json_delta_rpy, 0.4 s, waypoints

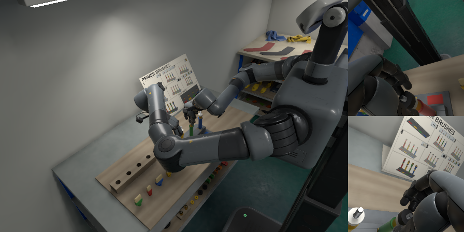R 501 -8 160, 2 0 -100, 83 -55 2, 34, tips 16 21 123, 26 71 124, 6 72 124, -13 41 66. L 513 146 154, 0 -1 -100, 93 36 0, 34, tips 17 -21 123, 26 -72 124, 6 -72 125, -13 -40 66. Camera 38 711 875, 48 -61 -63, -81 -58 -6

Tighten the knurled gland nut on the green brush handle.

{"right": {"position": {"x": -1.3, "y": -4.3, "z": -0.2}, "rotation": {"roll": 0.2, "pitch": 0.7, "yaw": -0.9}, "thumb": {"thumb_x": 0.1, "thumb_y": 0.1, "thumb_z": 0.0}, "index": {"index_x": 0.3, "index_y": -0.4, "index_z": 0.0}, "middle": {"middle_x": 0.0, "middle_y": 0.4, "middle_z": 0.0}, "ring": {"ring_x": 0.0, "ring_y": 0.0, "ring_z": 1.0}}, "left": {"position": {"x": -0.4, "y": -0.3, "z": 0.5}, "rotation": {"roll": 0.0, "pitch": 0.0, "yaw": -0.3}, "thumb": {"thumb_x": -0.2, "thumb_y": 0.1, "thumb_z": 0.0}, "index": {"index_x": 0.4, "index_y": 0.0, "index_z": 0.0}, "middle": {"middle_x": 0.0, "middle_y": 0.6, "middle_z": 0.0}, "ring": {"ring_x": -0.2, "ring_y": 0.0, "ring_z": 0.1}}}
